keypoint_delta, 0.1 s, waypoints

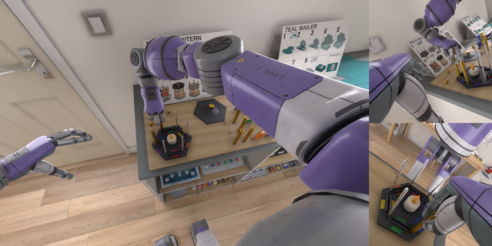R -97 469 349, -1 100 -3, 23 -3 -97, 2, tips 14 36 124, 24 53 125, 5 54 125, -10 43 56. L -311 407 168, 38 88 27, -34 40 -85, 96, tips 15 12 123, 21 -106 124, 4 -106 125, -13 -107 122. Base. Head -21 55. Camera 1401, 0 82 58, 100 0 0

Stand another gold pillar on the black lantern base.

R500500500501500496499500505t500499500i500501500m500501500r500499501 L500500500 B500499500 E501499
